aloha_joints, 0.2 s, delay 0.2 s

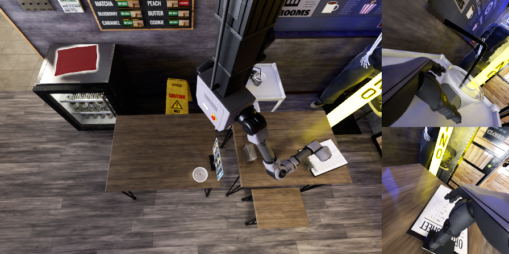R joints 4 47 91 47 -55 17, 518 -533 862, 8 18 -98, 97 -23 3, 96, tips 15 -12 123, 26 105 124, 5 106 125, -16 106 122, -40 102 103. L joints 26 13 50 89 -29 -8, 675 252 770, 46 -81 -37, -87 -50 1, 96, tips 15 13 123, 26 -105 125, 5 -106 126, -16 -107 122, -40 -102 103. Torso joints 450. Base. Camera -513 -438 2200, 25 37 -90, 84 -54 2
[0.462, 0.225, 0.872, 1.545, -0.504, -0.137, 1.00, 0.015, 0.013, 0.123, 0.026, -0.105, 0.125, 0.005, -0.106, 0.126, -0.016, -0.107, 0.122, -0.040, -0.102, 0.103, 0.077, 0.823, 1.582, 0.822, -0.952, 0.299, 1.00, 0.015, -0.012, 0.123, 0.026, 0.105, 0.124, 0.005, 0.106, 0.125, -0.016, 0.106, 0.122, -0.040, 0.102, 0.103, 0.450, 0.000, 0.000, 0.000]

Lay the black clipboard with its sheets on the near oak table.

[0.314, 0.370, 1.095, 1.556, -0.549, 0.019, 1.00, 0.014, 0.013, 0.123, 0.026, -0.105, 0.125, 0.005, -0.106, 0.126, -0.017, -0.107, 0.122, -0.040, -0.101, 0.104, 0.078, 0.822, 1.582, 0.821, -0.953, 0.299, 1.00, 0.015, -0.012, 0.123, 0.026, 0.105, 0.124, 0.005, 0.106, 0.125, -0.016, 0.106, 0.122, -0.040, 0.102, 0.103, 0.450, 0.000, 0.000, 0.000]
